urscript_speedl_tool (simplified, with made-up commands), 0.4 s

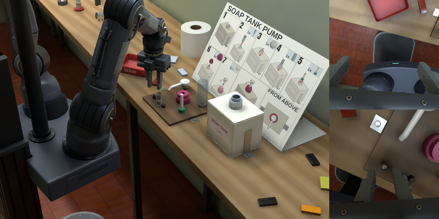R -48 955 1585, 0 100 0, 89 0 -45, 27. L -217 726 1750, 0 100 0, 62 0 -78, 110. Base. Camera 1024, -1 56 83, 100 1 0

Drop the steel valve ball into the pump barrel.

right: speedl(in_tool([-0.003, 0.001, 0.075, 0.00, 0.00, -0.12]), a=5)
right: rq_move(192)
left: speedl(in_tool([0.000, 0.000, 0.000, 0.00, 0.00, 0.00]), a=5)
left: rq_move(0)
set_base([0.000, 0.000, 0.000])
